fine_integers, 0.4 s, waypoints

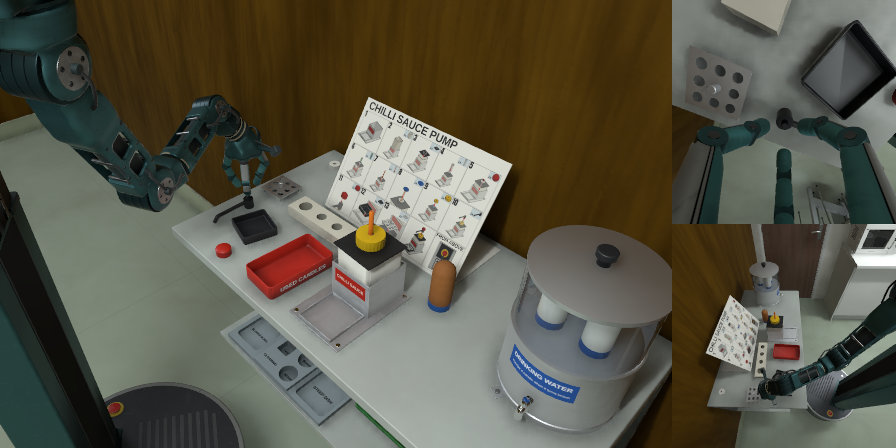R 366 374 71, 0 0 -100, -91 -42 0, 37, tips 0 -27 153, 23 13 152, -23 13 153. Base. Camera 310 -855 907, 18 76 -62, 97 -23 1
36583,37357,7123,-26444,16930,0,3690,0,-2698,15251,2292,1323,15233,-2321,1340,15265,0,0,0

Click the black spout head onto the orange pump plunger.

36411,37353,2142,-26447,16925,129,3761,0,-2717,15226,2348,1382,15260,-2337,1376,15275,-5,0,0
